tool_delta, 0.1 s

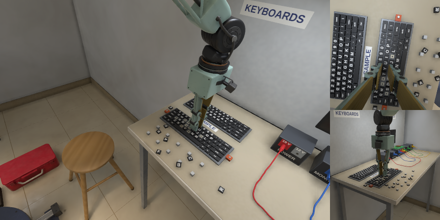R 161 459 472, 0 100 0, -73 0 -69, 20. Base. Camera 495, 5 65 76, 100 -8 0

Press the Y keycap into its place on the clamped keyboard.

R500500497500500500480 B500500500
